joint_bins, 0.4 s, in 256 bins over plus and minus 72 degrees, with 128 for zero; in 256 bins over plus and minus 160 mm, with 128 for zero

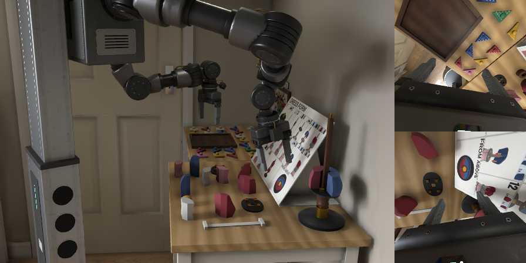R joints 67 55 -99 105 -67 -33 59, 445 -418 134, 16 -18 -97, 96 -20 19, 75. L joints 28 -7 -13 77 1 -106 14, 570 134 142, 0 0 -100, 0 -100 0, 110. Torso joints 885. Base. Camera -397 -1294 556, 52 81 -26, 85 -53 1

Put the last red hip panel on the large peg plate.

133 113 120 117 122 143 73 173 128 128 128 128 128 128 128 255 128 128 128 128
